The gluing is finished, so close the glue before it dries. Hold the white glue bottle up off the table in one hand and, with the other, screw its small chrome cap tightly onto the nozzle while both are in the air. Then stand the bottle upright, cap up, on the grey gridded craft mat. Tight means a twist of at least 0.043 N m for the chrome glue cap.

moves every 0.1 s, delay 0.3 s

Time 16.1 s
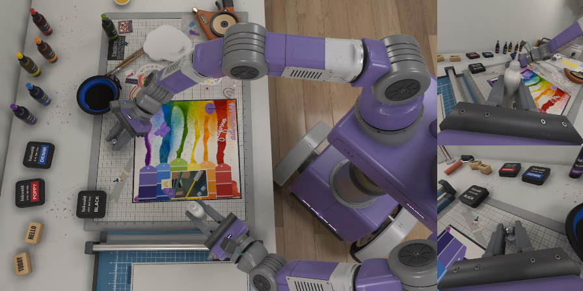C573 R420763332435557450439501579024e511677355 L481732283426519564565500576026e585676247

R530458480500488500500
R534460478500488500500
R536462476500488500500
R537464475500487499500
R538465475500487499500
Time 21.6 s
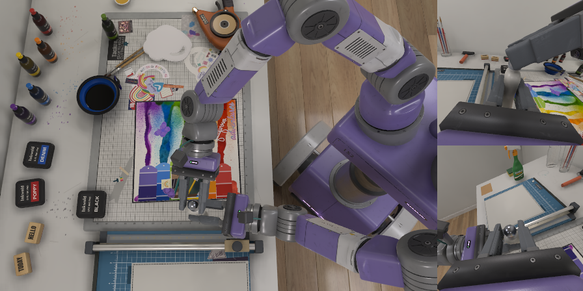C573 R482717280490553416402510518040e533629348 L480732281403517514516506599026e584667250

R501500500503483528500 L498507485492503501500
R500500500505476538500 L497507483490504501500
R500499500505474541500 L498503488490505501500
R500499501505474542500e500500500 L499499493489505501500
R500500501505474541500 L499498495489504502500
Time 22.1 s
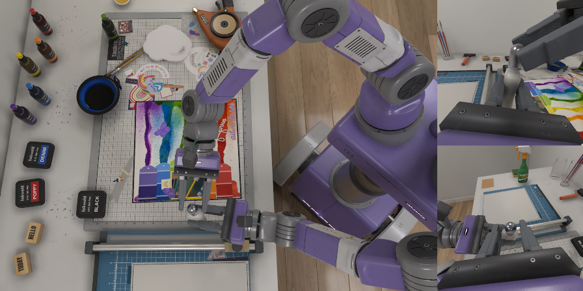C573 R482717280489553416402483502040e533629349 L480734277403517516518514597026e585668249

R500500500505473541500 L499497496489504502500
R500500500505474542500 L499498495489504501500
R500500500505474542500 L499497495489504500500
R500500500505474541500 L499497495489505500500
R500500500505474541500 L499497495489505500500
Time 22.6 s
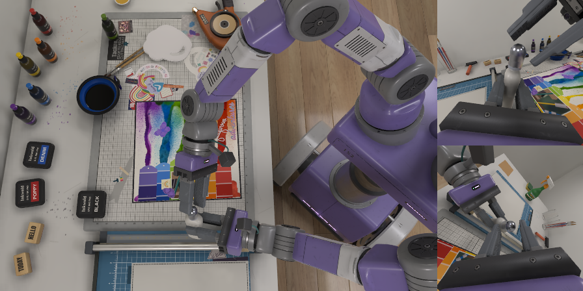C573 R482717280489553416461420454040e533629350 L479733273404519521527535590026e585667249

R500500500505474541500 L499497495489504501500
R500500500505474541500 L499497496489504501500
R500500500505474542500 L499496496489504500500
R500500500505474542500 L499496495489503500500
R501500500505474541500 L499496495489503500500
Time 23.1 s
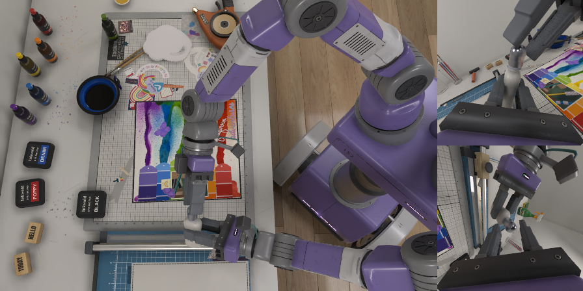C573 R482717280489553416550430450040e532630352 L479732271406523525533554577026e586664250

R500500500505474541500 L498495496489504500500
R500500500505474542500 L498495496488504499500
R500500500505474542500 L499495498488503499500
R500499500505474541500 L500493500489503499500
R500500500504479533500 L500494501491503499500
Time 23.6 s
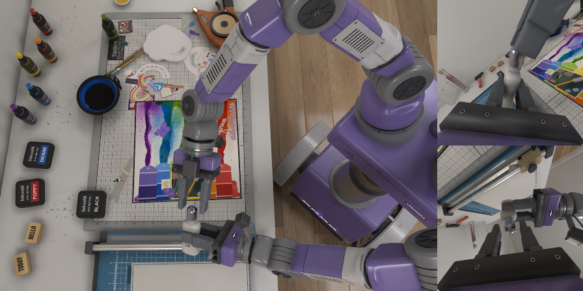C573 R482717280490553416598489481040e532630353 L478729269408528525538567563026e586661251

R500500500503487521500 L500496501495502500500
R500501500502492512500 L500497501497501500500
R501501500501494510500e497505513 L500498501497500500500
R502501500501494510500e494512529 L500498501497500500500
R500500501501494510500e494516535 L500498502498501500500
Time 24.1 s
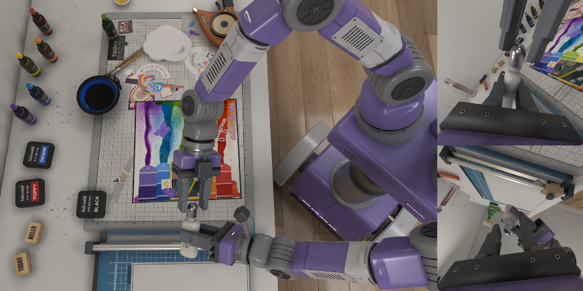C573 R482717280490553416587545518040e532630355 L478727269409533525542576550026e586656254

R499499500501494510500e495515529 L500497501498501500500
R499498499501494510500e496513523 L500497500497501500500
R501499499502490515500 L500497502
R501500500503484524500 L500497504499500500500
R500500500503482528494 L501497504
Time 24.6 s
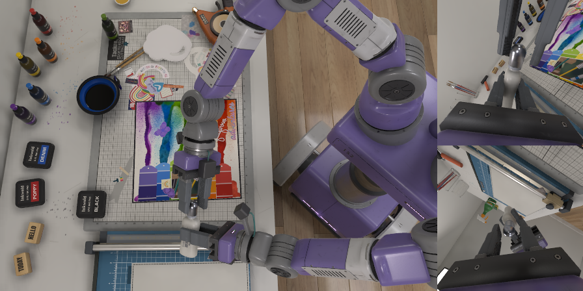C573 R482717280489553416574560529040e529636368 L478725269409535524542578546026e586655256

R499499500502488519500 L501498503
R500499498e498510508 L500499501
R501500498500499501500e498506504
R500501500
hold
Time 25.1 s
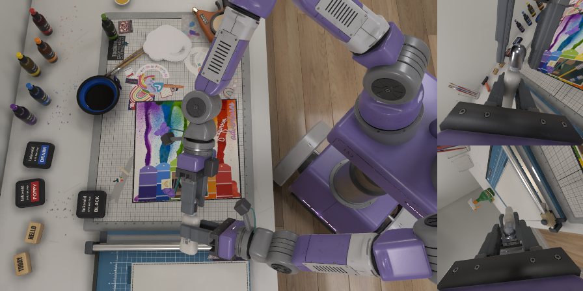C573 R482717280490553416540580546040e527647381 L478724271409535524542579544026e586653257

hold
hold
R500500500500500500494
hold
R500500500500500500494
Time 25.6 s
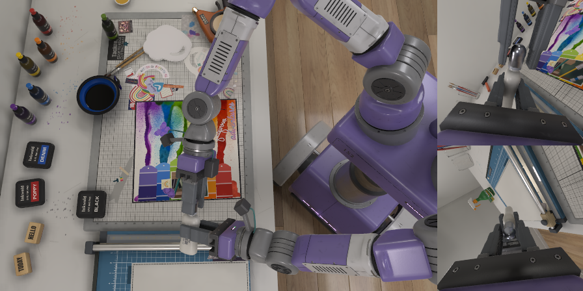C573 R482717280490553416540580546034e526648381 L478724271410535524542579544026e586653257

hold
R500500500500500500494
hold
hold
R501501500498512481500e500501501 L500499500500499501500
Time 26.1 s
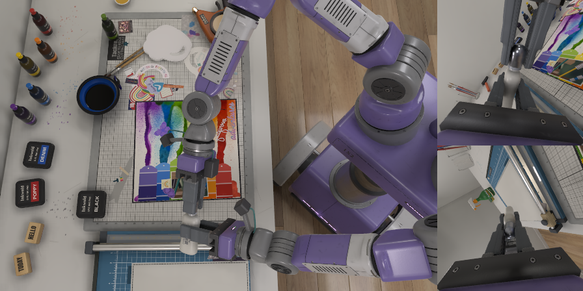C573 R482717280490553416539580546024e526648381 L478724271410535524543579544026e586653257

R501501500496524461500 L500499500500499502500
R500501500495529454500 L500499500500498503500
R500501500495529454500 L499499499500498503500
R500501500495529455500 L500499500501499503500
R500500500495528455500 L500499499501498503500
R500501500495528454500
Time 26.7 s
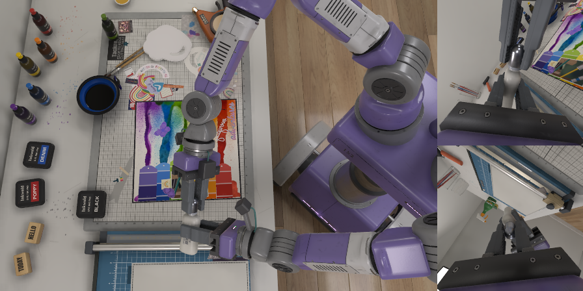C573 R482717280489553416587546518023e527645379 L478724271408532522539580545026e586653258

R500501500495529454500 L499499499500498502500
R500501500495529454500 L499499500500498503500
R501500500495528454500 L500499500501498503500
R501500500495528455500 L500499500501498503500
R500501500495529455500
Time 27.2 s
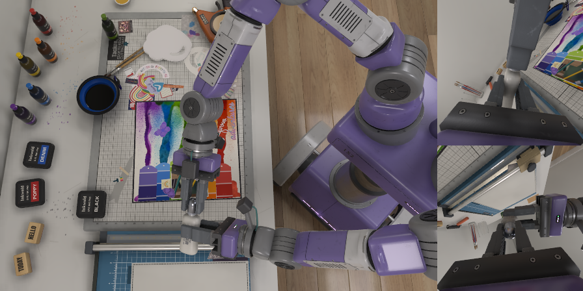C573 R482717279489553416591470470023e528640373 L478724271406529520535582546026e585653259

R500501500495529454500 L500500500500498502500
R500501500495529454500 L499499499500498503500
R500501500495529454500 L499499500500498503500
R501501499495528454500 L500499499500498503500
R501501500495528454500
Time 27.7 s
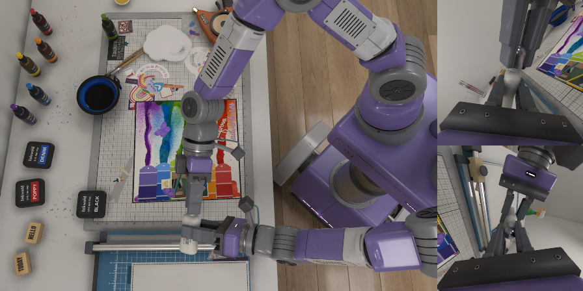C573 R482717279489553416502415447023e529636366 L478724271404523517529583548026e584655261

R500501500495529454500 L500499500500499502500
R500501500496529454500 L500499500500498503500
R500501500496528454500 L500499500500498503500
R500500500495528454500 L500499500500499503500
R500500500495529454500 L500499500500499503500
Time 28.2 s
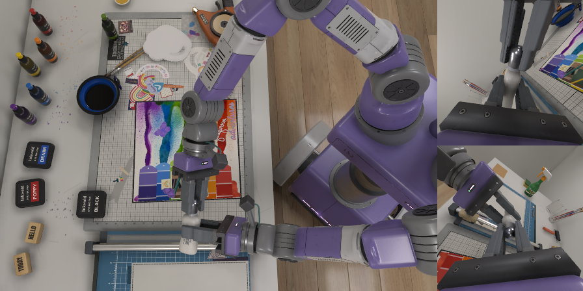C573 R482717279489552415421444475023e530634362 L478724270403519515524584549026e583655261

R500501500495529454500 L500500500501499503500
R500501500495529454500 L500500500501499503500
R500500500495529455500 L500499500500498503500
R500500500495529455500 L500499500
R500500500495529454500 L500500500500499501500
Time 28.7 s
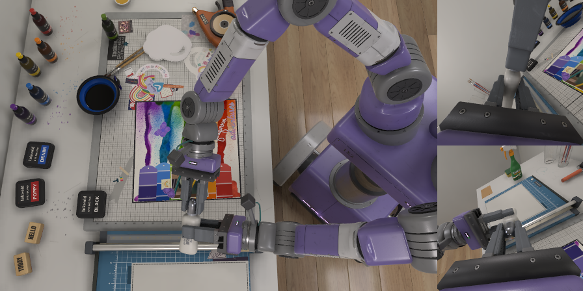C573 R482717279490553416408526528023e531632359 L478724270402514512518584551026e583657262

R500501499495529454500
R499501500495529454500
R499500500495527457500
R500500500497517473500
R500500500499507490500
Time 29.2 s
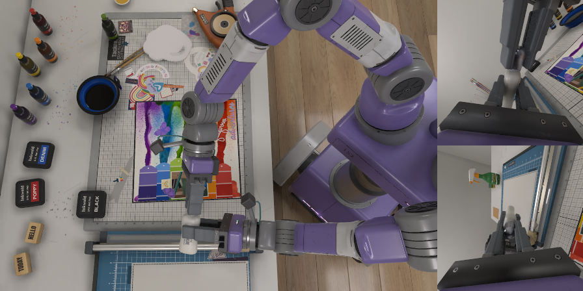C573 R482717279490553416493584554024e531631355 L477724270401512510515585551026e582658262

hold
hold
L500499500500500501526
hold
hold
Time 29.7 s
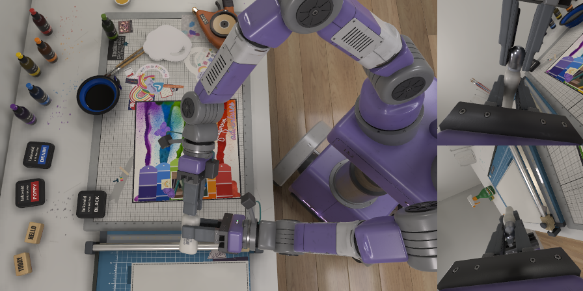C573 R482717279489553416532582547023e532631354 L478724270401511509515585551026e582658263

hold
hold
L501501500
L503501500
L513499499
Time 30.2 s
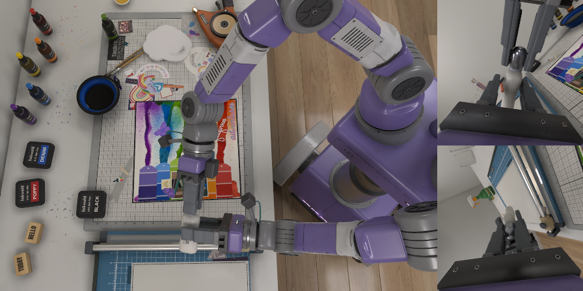C573 R482717279489553416532582548023e532631355 L477723270401510509514585551050e582658263

R501500500500499500500 L527497497
R502502500503497501500 L540494496
R504504501507495502500 L548492496
R506507501510492503500 L550490495
R507508501512490504500 L547489495
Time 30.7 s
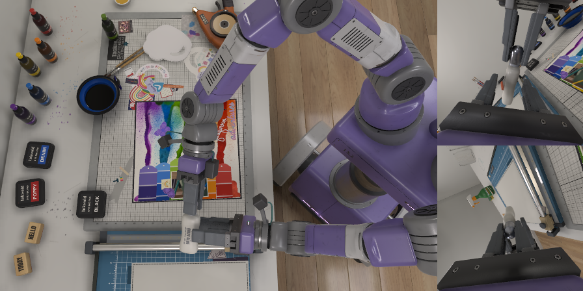C573 R482718279491555417531581550023e532631354 L488722269401511509514585551052e586652260

R506509503513489505500 L536491496
R506509503513489505500 L524494498
R506509503513489504500 L512497499
R506509503513489504500
R506509503513489504500 L500500500
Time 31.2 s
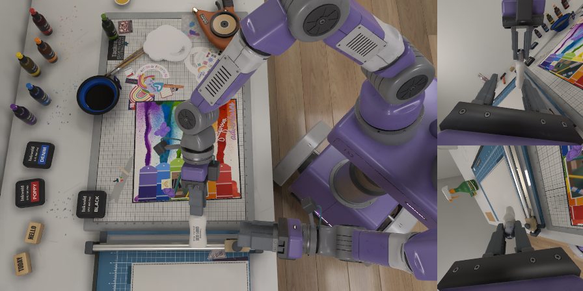C573 R485722280499570429515571569023e533629350 L509717267401511509514585551052e594642256

R506508503513489504500e506497478
R506508503514489505500e508497475
R506508503514489505500e509498474
R505508504513489504500e509499474
R506508504513489504500e509500474
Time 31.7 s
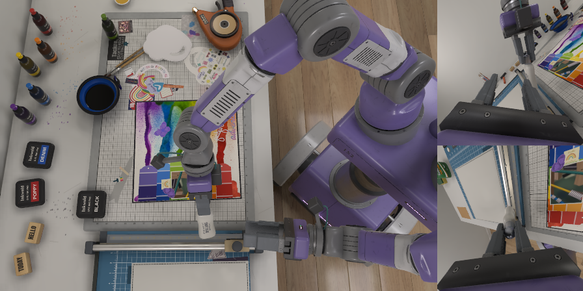C573 R489727282506587452492549587023e536628337 L511717267401510509514585551052e595641255

R505508504513489504500e510501474
R505507503513489504500e511502472
R505507503514489505500e512503472
R505507504514489505500e513504473
R505507504513489504500e513505474
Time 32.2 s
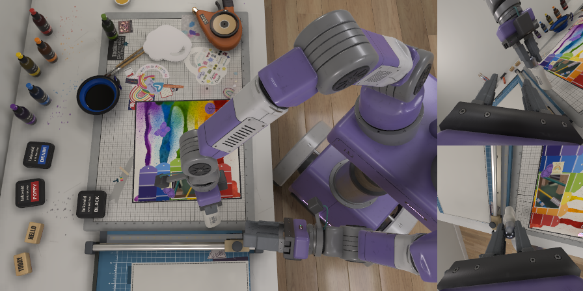C573 R492732284506597477470524592023e541628323 L511717267401510509514585551052e595640255

R504508503512490504500e512506475
R502515502508494503500e507510478
R501521501504497501500e502513481
R500519501e499512486
R500512500e500507492
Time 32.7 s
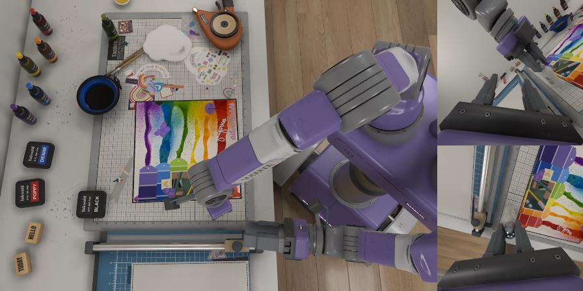C573 R494737286501600500452501588023e547631309 L511717267401510510514585551052e595641255

R500506501e500503497
hold
hold
hold
R500501500500500500527
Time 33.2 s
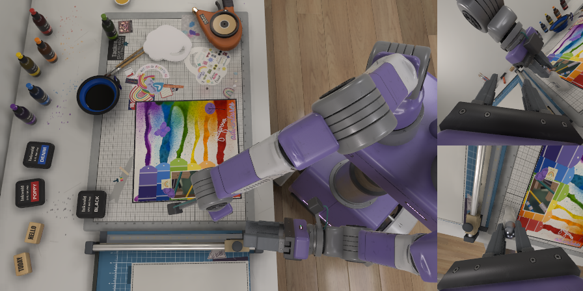C573 R494743286501600501451500587023e547635305 L511717267401510510514585551052e595640255

hold
hold
hold
hold
hold
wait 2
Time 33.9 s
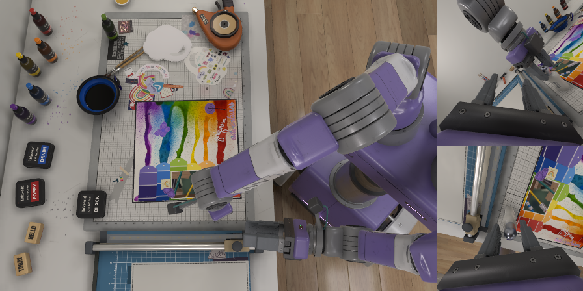C573 R494743286501600501451500587048e547635305 L511717267401510510514585551052e595641255

R500494500
R500485500e509494498
R501474500e517490496
R503465501e522487497
R508462505e525484499
R515465510e528482500
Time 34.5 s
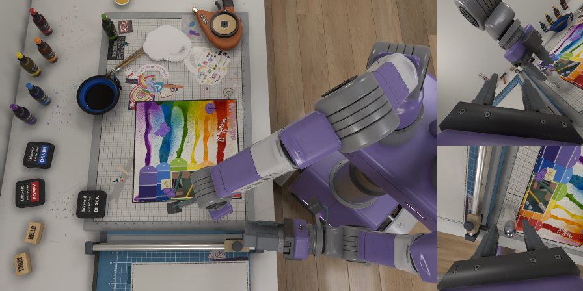C573 R494738286501600501451500587050e551633304 L511717267401510510514585551052e595641255

R516473511e525484502
R512482508
R507490505
hold
hold
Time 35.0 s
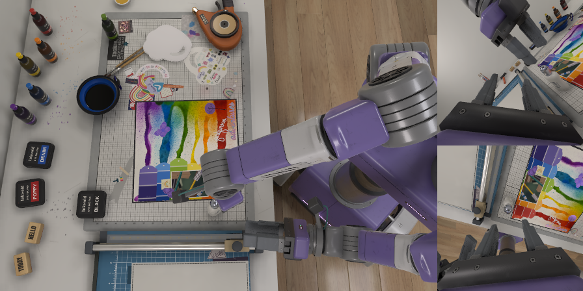C573 R500721290501600500451500587050e563624305 L511717267401510510514585551052e595641255

hold
R500500500
hold
hold
hold
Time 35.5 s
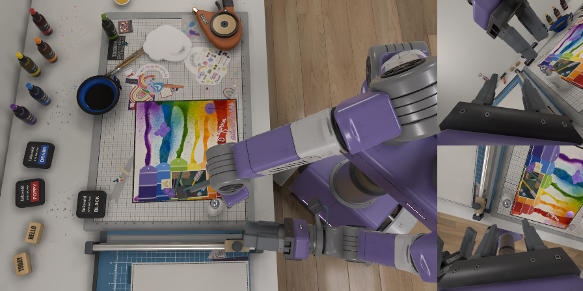C573 R501719291501600501451500587050e564623306 L511717267401510510514585551052e595640255

hold
hold
hold
hold
hold
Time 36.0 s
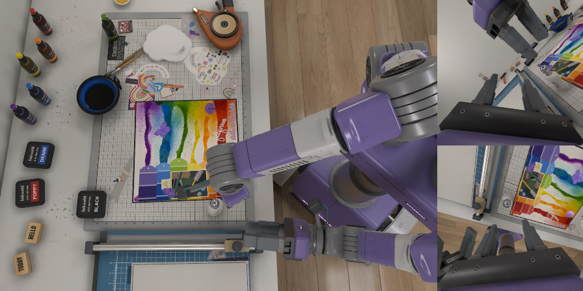C573 R501719291501600501451500587050e564623306 L511717267401510510514585551052e595640255

done
